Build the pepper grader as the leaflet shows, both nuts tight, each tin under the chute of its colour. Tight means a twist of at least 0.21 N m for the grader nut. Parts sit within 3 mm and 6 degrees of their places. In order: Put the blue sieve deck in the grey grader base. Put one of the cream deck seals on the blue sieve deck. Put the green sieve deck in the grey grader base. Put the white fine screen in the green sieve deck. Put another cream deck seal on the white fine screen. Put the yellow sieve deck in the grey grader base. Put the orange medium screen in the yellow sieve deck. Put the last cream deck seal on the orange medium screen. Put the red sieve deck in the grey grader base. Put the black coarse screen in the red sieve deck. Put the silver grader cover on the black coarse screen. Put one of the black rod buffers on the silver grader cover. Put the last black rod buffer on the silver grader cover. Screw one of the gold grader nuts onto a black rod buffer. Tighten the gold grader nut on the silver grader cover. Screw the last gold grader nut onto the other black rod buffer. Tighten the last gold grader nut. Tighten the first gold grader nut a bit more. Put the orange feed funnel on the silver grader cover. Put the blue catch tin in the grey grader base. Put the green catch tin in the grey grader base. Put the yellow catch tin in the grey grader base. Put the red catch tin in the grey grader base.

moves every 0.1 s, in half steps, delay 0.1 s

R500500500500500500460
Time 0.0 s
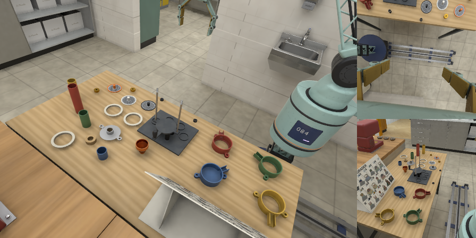C544 R535607543500600500416500554176e622459493

R500502490500500500460
R503502477500500500460
R507506449
R507510418500502500460
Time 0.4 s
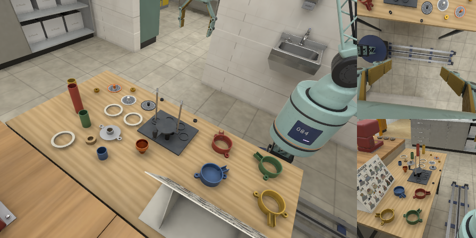C544 R536608537500600500416500554152e623458491

R508512393500502500464
R512512378
R513514374
R513514372498502499500
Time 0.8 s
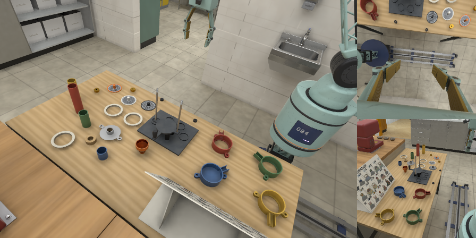C544 R539611512499600501417499555116e625453478

R513514372
R514514369496502499500
R513514372
R511516372
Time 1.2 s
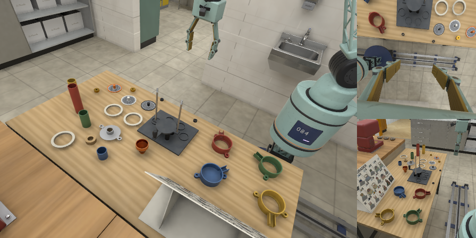C544 R542615485500600502417499556116e627450464

R512514370496502499500
R512514370
R512516370
R513516372494502499500
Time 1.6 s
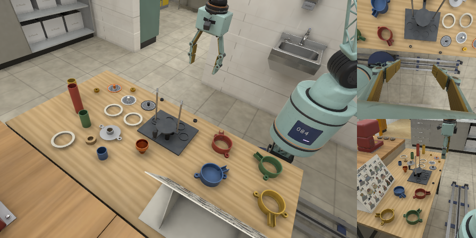C544 R545618457500600503418498557116e627448451

R513516372
R513514372
R511516370
R512516370496502499500
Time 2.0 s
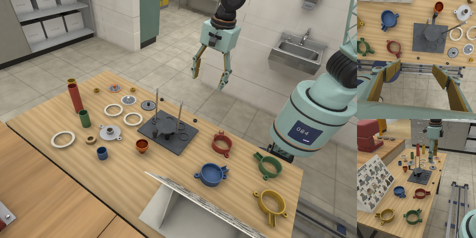C544 R548621429500600502419498558116e627449437

R512516370
R512516370494502499500
R511518370
R511522372
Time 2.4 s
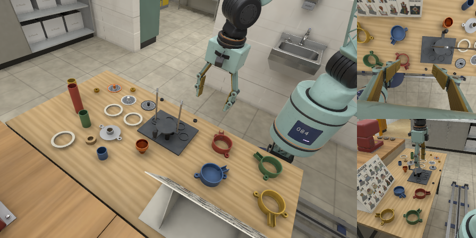C544 R551624402500600503420498560116e626451423

R509536374
R511550380494502499500
R509568389
R509582397
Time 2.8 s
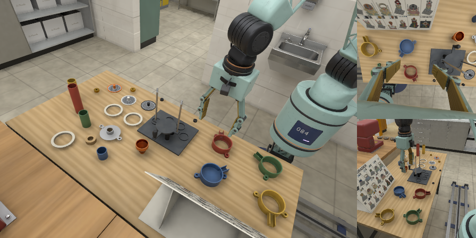C544 R554635376500600502421499561116e620458407

R508590410
R506590422
R504578439494502501500
R503564458
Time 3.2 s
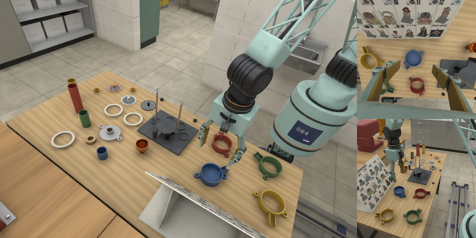C544 R556653359501600502421499561116e611470391

R503544477
R501532487
R499520494
R498512499
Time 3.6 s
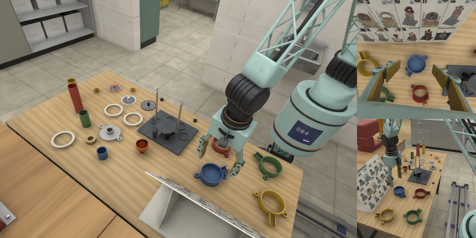C544 R556661356500600501421500561116e608475387

hold
R500504500
hold
hold
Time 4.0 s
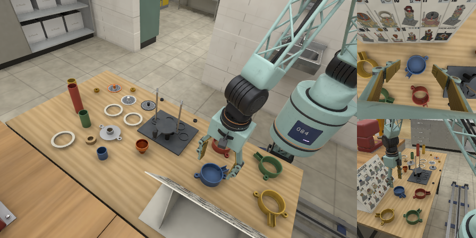C544 R556662356500600500421500561116e607475387

hold
R503514503
R506530509
R510552516
R511566520
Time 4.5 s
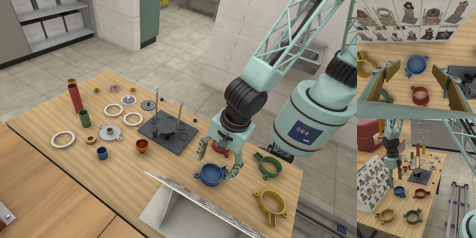C544 R557666357500600500421500561116e604479386

R510568516500500500500
R506560509
R503542505
R500528502
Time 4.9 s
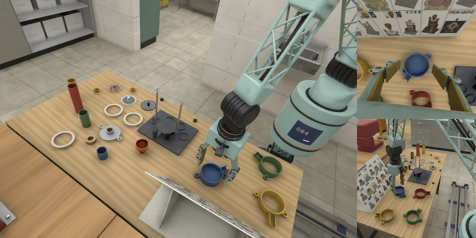C544 R559680360501600500421500561116e597487383

R500516502
R500510500
hold
hold
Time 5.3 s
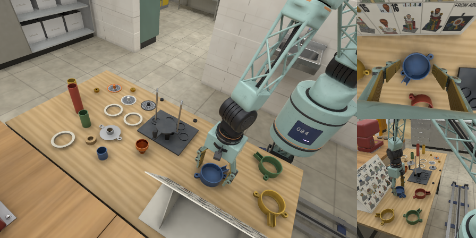C544 R559683360500600500421500561116e596489382

R500500500
hold
hold
hold
R500500500500500500467
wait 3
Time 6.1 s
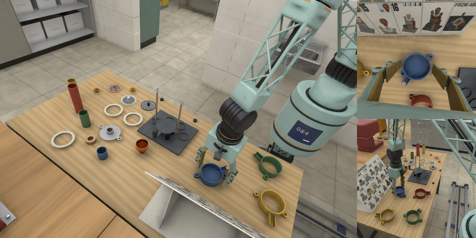C544 R559683360500600500421500561109e596489382

hold
hold
hold
hold
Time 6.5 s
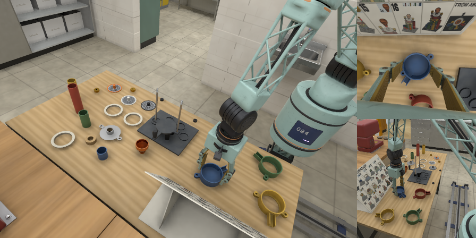C544 R559683360500600500421500561094e596489382

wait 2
R498486500
R497468503
R492438510500504500500
R482416519500506500500
R470398532501510498500
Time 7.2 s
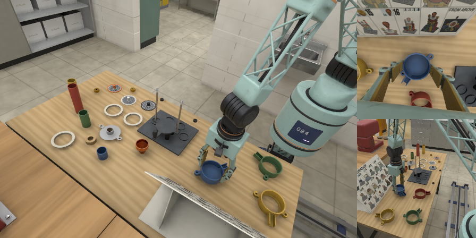C544 R557674361499600500422500563094e601480388

R461392542501514498500
R454392548501516498500
R450394551500516500500
R450396551502516500500
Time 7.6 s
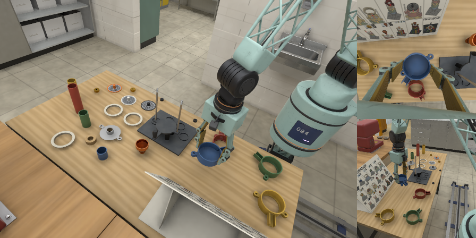C544 R549651370500600499429501570094e609468402

R451396553502516500500
R449396553502516500500
R445400556502516501500
R441408563502518501500
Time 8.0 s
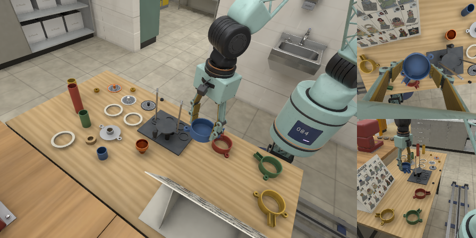C544 R538629382501600499438501578094e616459414

R433420571502522500500
R422440580502526500500
R419456583502526500500
R421472582502524501500
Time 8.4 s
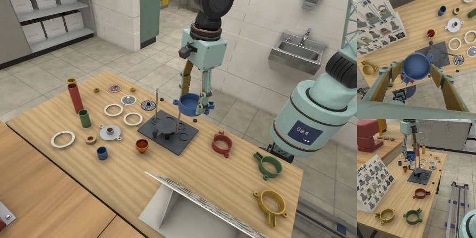C544 R523613397501600499452502588094e613459424

R428482577503524503500
R442494561503520503500
R459502543503512503500
R475512524503508503500
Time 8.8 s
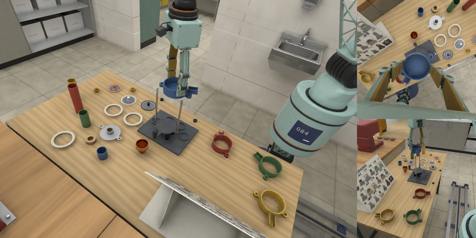C544 R509610412502600498466502594094e606463431

R487516513
R493514506
R499508502
hold
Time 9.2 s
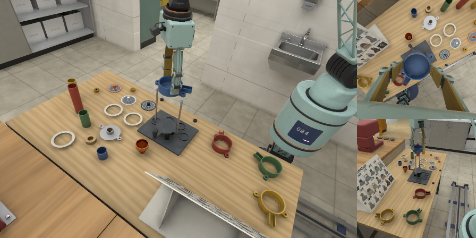C544 R506613414500600499469501595094e604464431

hold
hold
R500510500
R500520500500502498500
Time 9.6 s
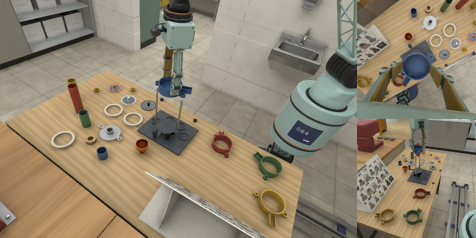C544 R507613414500600500469500595094e604465431

R500522500
R500518500500500500500
R500518500
R500520500
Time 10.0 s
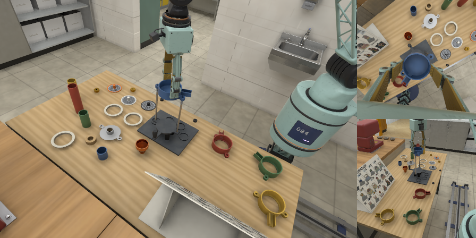C544 R507618414501600499469501595094e602466430

R500530500
R500542500
R500566500
R500584502
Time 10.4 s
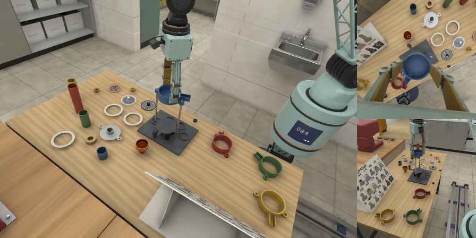C544 R506626414501600500469501595094e597470430

R500594500
R500592500
R500592500
R500590500
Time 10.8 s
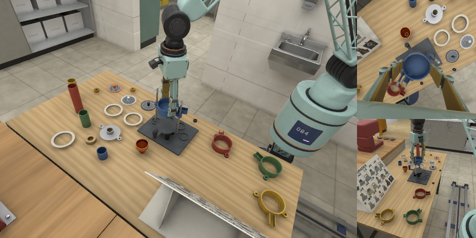C544 R506646414501600500469501595094e587480428

R502578500
R500562500
R502544501
R502528501
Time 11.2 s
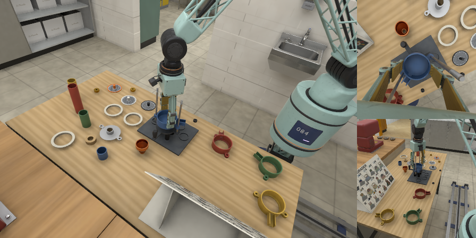C544 R506662414501600500469501595094e580488427

R500514500
R500506500
R500502500
hold
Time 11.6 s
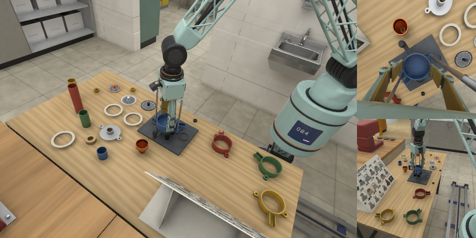C544 R507665415501600499469501595094e579489427

hold
R500500500500500500514
R500500500500500500513
hold
hold
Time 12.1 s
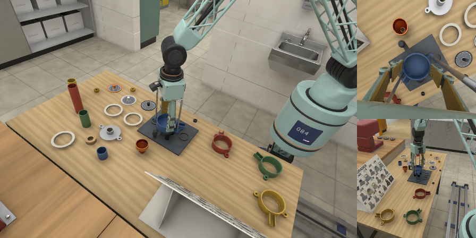C544 R507666415501600500469501595105e579489427

hold
hold
R500488500
R500470500
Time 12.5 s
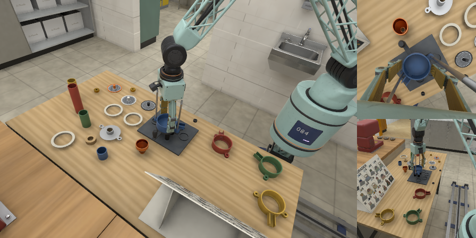C544 R507665415501600500469501595107e580489427

R500442500
R500420500
R500402500
R500394500
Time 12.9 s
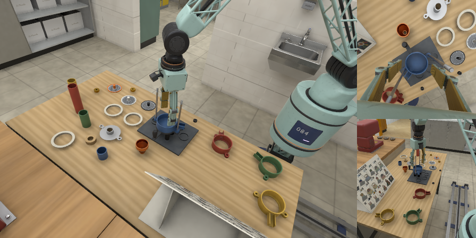C544 R507649415500600499469500595107e588479428

R500392500
R500392500
R498398500
R500412500
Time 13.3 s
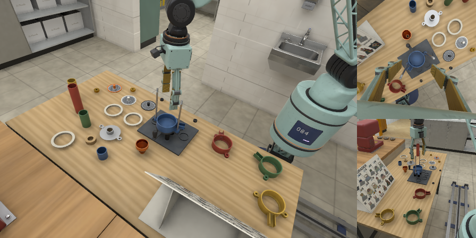C544 R507625415499600499469500595107e599468430

R500436500
R500460498
R498484499
hold
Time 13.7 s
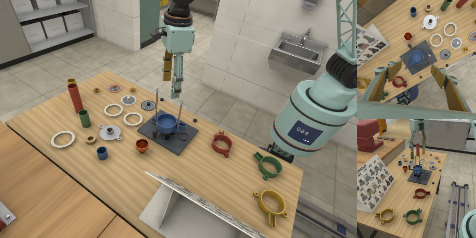C544 R507615414500600500469500595107e603465431

hold
R500502500
hold
B500496500
B500489500
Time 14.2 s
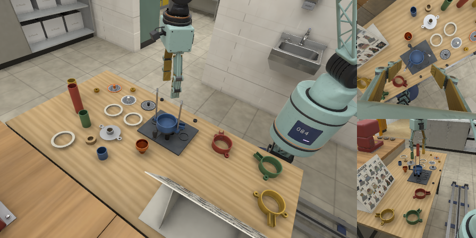C544 R507616414501600500469501595107e603465431

B500481500
B501474500
B501466500
B500459501
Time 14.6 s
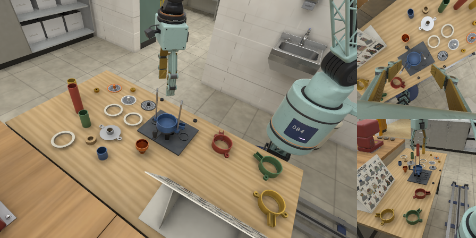C544 R499615419500600500469500595107e594465436

B500454501
B501448500
B501444500
B500439500
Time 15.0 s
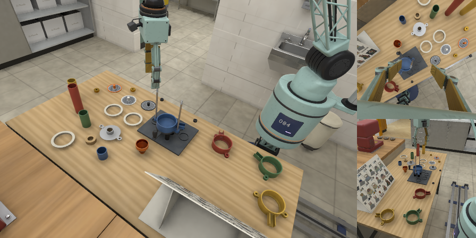C544 R482615430500600500469500595107e575465448

B501436501
B501434501
B500433501
B501432500
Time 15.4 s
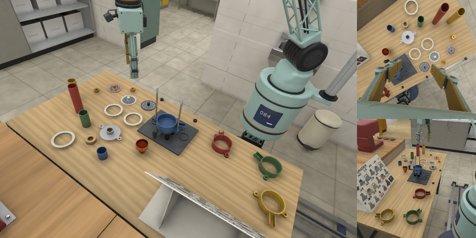C544 R458616444501600500469501595107e551465463

B501432500
B500433500
B501436501
B501439501
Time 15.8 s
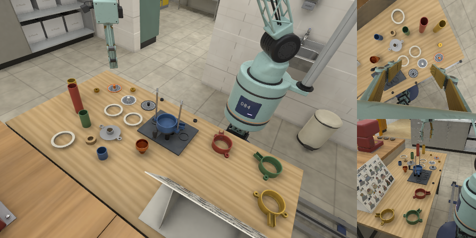C544 R433615460501600499469501595107e527465478

B500443501
B500447500
B501453500
B501459500
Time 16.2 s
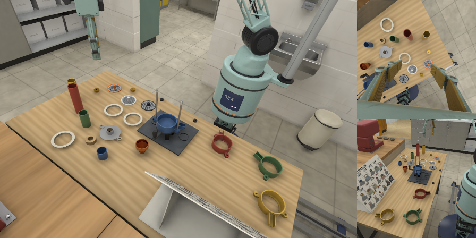C544 R413616472501600499469501595107e507465490

B500465500
B500472500
B500480500
B500488500
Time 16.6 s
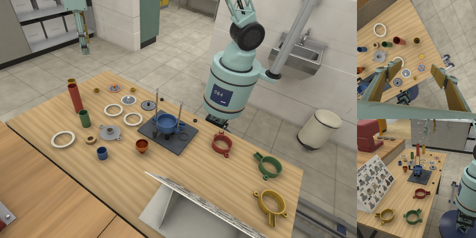C544 R401616480501600499469501595107e496466497

B500495500
hold
hold
hold
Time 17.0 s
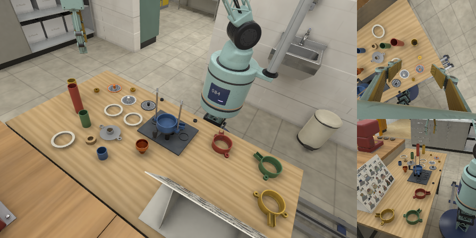C544 R399616481501600499469501595107e496465497

hold
hold
R507510494500500500507
R515524486
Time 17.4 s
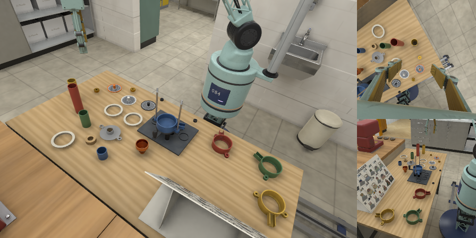C544 R400616480501600499469501595107e496465497

R530546470
R544566459
R554582450
R559588447
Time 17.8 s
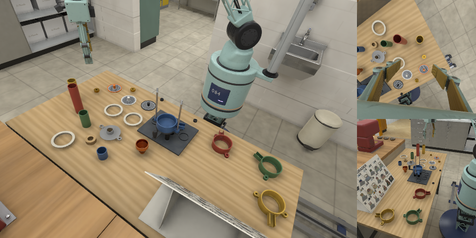C544 R409630472501600500469500595114e494467492

R562590442
R562592442
R562594442
R561592445498500500500
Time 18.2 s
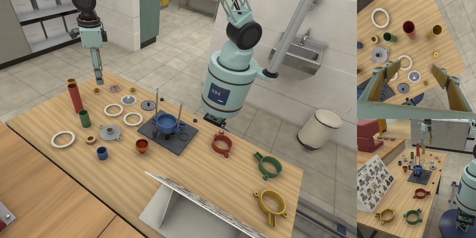C544 R422650460500600500469500595114e491472481

R558588449
R549580456
R535566467
R520552481498500500500
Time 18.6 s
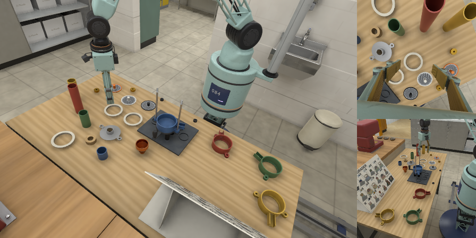C544 R432667451500600501469499595114e486480471

R512536491
R505524495
R502514500
R500510500
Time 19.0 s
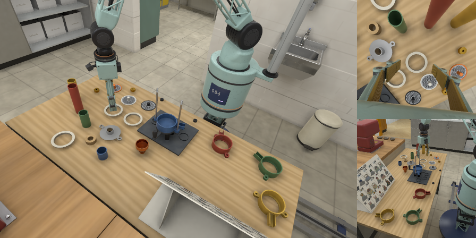C544 R434674449500600500469500595114e484484469

hold
hold
R500500500
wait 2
R500512500
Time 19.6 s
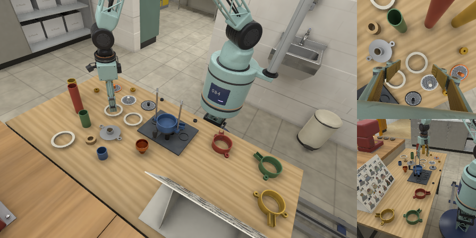C544 R434674449500600500469500595114e483484469

R500526502
R500540502
R502542501
R502536500
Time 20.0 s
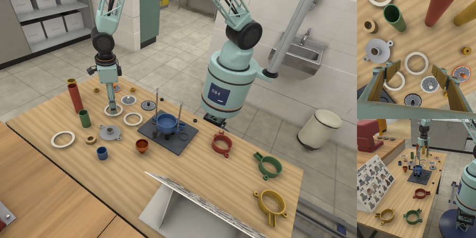C544 R434680450500600500469500595114e479489468

R500524500
R500512500
R500510500
hold
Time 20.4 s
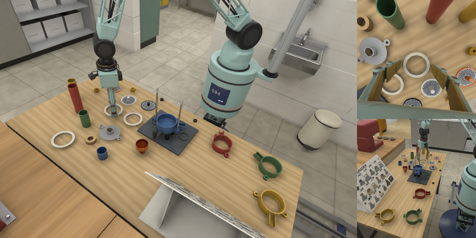C544 R434685449500600500469500595114e477492467

R500502500
hold
hold
R500500500500500500472
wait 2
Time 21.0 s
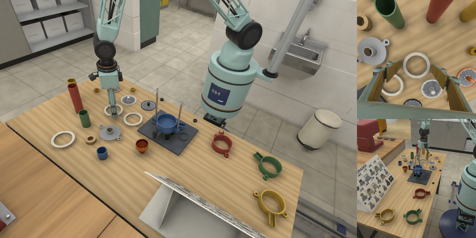C544 R434686450500600500469500595114e477492467

hold
hold
hold
hold
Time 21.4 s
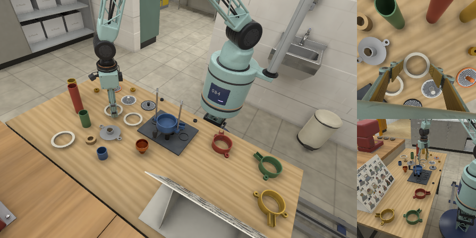C544 R434686450500600500469500595094e477492467

hold
R500486500
R501468498
R511436495
R522414489
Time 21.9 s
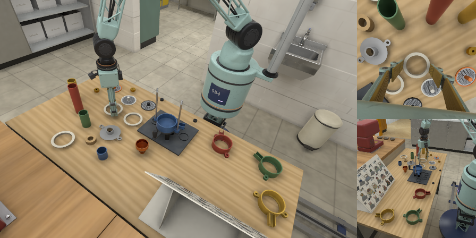C544 R435681449500600500469500595094e481487468

R541396480
R553394473
R564396468
R570398465
